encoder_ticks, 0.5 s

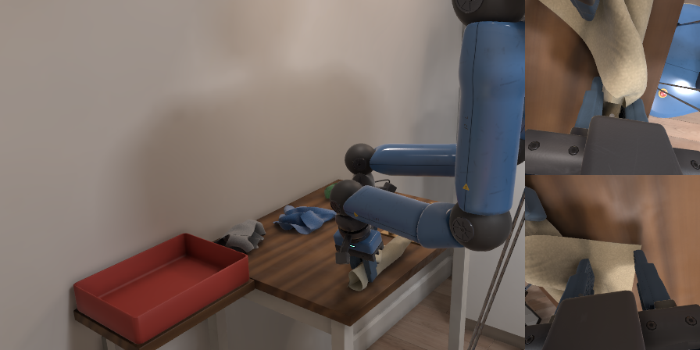R joints -30 15 74 0 -89 -54, 464 7 34, 0 0 -100, 99 -10 0, 49. L joints -10 -7 95 19 -83 -76, 393 89 20, 4 -34 -94, -99 -10 0, 23. Torso joints 738. Base. Camera -336 1121 702, 67 -66 -33, -71 -70 -5
1706,2214,2894,2047,1036,1434,49,1938,1969,3131,2266,1103,1183,23,738,0,0,2048

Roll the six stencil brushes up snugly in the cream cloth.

1705,2218,2850,2048,1077,1434,49,1938,1969,3130,2266,1103,1183,21,738,0,0,2048
